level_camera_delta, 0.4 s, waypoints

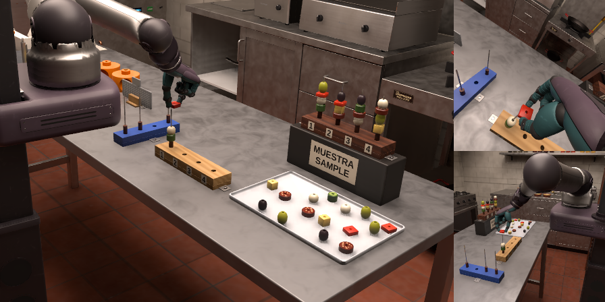R -114 493 1408, -15 98 14, 67 0 74, 11, tips 15 29 124, 15 64 125, 6 45 63, -10 43 57, -22 42 51. Base. Camera 657, 2 41 91, 100 -5 0

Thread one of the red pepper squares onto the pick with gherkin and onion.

R492501504500500500489t500506499i501495499m500500504r500499503l501499503 B500500500
